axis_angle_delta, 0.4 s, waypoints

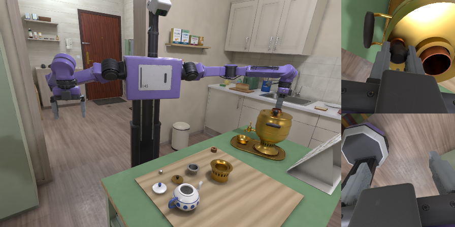R 320 -430 284, 0 0 -100, 0 -100 0, 94. L 384 728 286, 0 0 -100, 68 -74 0, 26. Base. Camera 1149 -284 578, -88 34 -34, 34 94 6

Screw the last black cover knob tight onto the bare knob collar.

right position: 0.0 0.0 0.0
left position: 0.0 0.0 -0.1; rotation: 0.00 0.00 -1.00 56.6; gripper: 0.0
base: 0.0 0.0 0.0
